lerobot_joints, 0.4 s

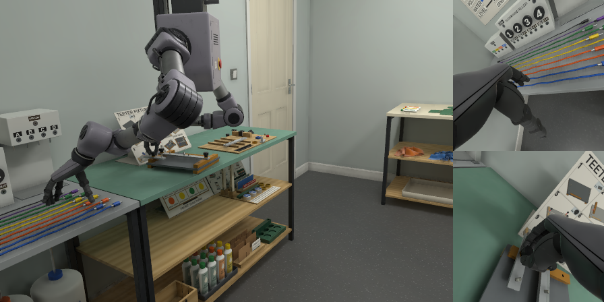R joints -32 14 125 -9 -62 39, 304 -356 73, 0 1 -100, 90 -43 0, 17, tips 14 30 124, 22 61 125, 5 63 125, -11 40 63, -27 38 56. L joints -47 61 130 7 -43 56, 320 390 133, 0 0 -100, -100 0 0, 96, tips 15 12 123, 26 -105 124, 5 -106 125, -16 -106 122, -40 -102 103. Torso joints 638. Base. Camera -267 1375 541, 11 -96 -26, -99 -10 -4
{"right_j1.pos": -32.0, "right_j2.pos": 14.2, "right_j3.pos": 125.5, "right_j4.pos": -9.5, "right_j5.pos": -62.2, "right_j6.pos": 38.6, "right_grip.pos": 17, "right_thumb_x.pos": 13.5, "right_thumb_y.pos": 29.9, "right_thumb_z.pos": 123.9, "right_index_x.pos": 21.7, "right_index_y.pos": 60.6, "right_index_z.pos": 124.8, "right_middle_x.pos": 5.0, "right_middle_y.pos": 62.5, "right_middle_z.pos": 124.8, "right_ring_x.pos": -11.3, "right_ring_y.pos": 39.8, "right_ring_z.pos": 62.7, "right_little_x.pos": -27.2, "right_little_y.pos": 37.9, "right_little_z.pos": 56.1, "left_j1.pos": -47.4, "left_j2.pos": 61.5, "left_j3.pos": 130.4, "left_j4.pos": 7.0, "left_j5.pos": -43.3, "left_j6.pos": 56.2, "left_grip.pos": 100, "left_thumb_x.pos": 15.0, "left_thumb_y.pos": 12.0, "left_thumb_z.pos": 123.1, "left_index_x.pos": 25.9, "left_index_y.pos": -105.4, "left_index_z.pos": 124.4, "left_middle_x.pos": 5.0, "left_middle_y.pos": -106.2, "left_middle_z.pos": 125.3, "left_ring_x.pos": -16.1, "left_ring_y.pos": -106.3, "left_ring_z.pos": 121.7, "left_little_x.pos": -39.7, "left_little_y.pos": -102.0, "left_little_z.pos": 103.2, "t1.pos": 638.2, "forward.pos": 0.0, "left.pos": 0.0, "turn_left.pos": 0.0}

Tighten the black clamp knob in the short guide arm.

{"right_j1.pos": -26.6, "right_j2.pos": 3.8, "right_j3.pos": 122.2, "right_j4.pos": -24.5, "right_j5.pos": -71.6, "right_j6.pos": 51.4, "right_grip.pos": 2, "right_thumb_x.pos": 17.9, "right_thumb_y.pos": 52.6, "right_thumb_z.pos": 116.1, "right_index_x.pos": 20.7, "right_index_y.pos": 51.4, "right_index_z.pos": 121.8, "right_middle_x.pos": 5.0, "right_middle_y.pos": 50.6, "right_middle_z.pos": 119.9, "right_ring_x.pos": -11.4, "right_ring_y.pos": 40.3, "right_ring_z.pos": 58.4, "right_little_x.pos": -27.2, "right_little_y.pos": 38.4, "right_little_z.pos": 53.2, "left_j1.pos": -47.5, "left_j2.pos": 61.5, "left_j3.pos": 130.4, "left_j4.pos": 7.1, "left_j5.pos": -43.3, "left_j6.pos": 56.2, "left_grip.pos": 100, "left_thumb_x.pos": 15.0, "left_thumb_y.pos": 12.0, "left_thumb_z.pos": 123.1, "left_index_x.pos": 25.9, "left_index_y.pos": -105.4, "left_index_z.pos": 124.4, "left_middle_x.pos": 5.0, "left_middle_y.pos": -106.2, "left_middle_z.pos": 125.3, "left_ring_x.pos": -16.1, "left_ring_y.pos": -106.3, "left_ring_z.pos": 121.7, "left_little_x.pos": -39.7, "left_little_y.pos": -102.0, "left_little_z.pos": 103.2, "t1.pos": 638.3, "forward.pos": 0.0, "left.pos": -0.1, "turn_left.pos": 0.0}
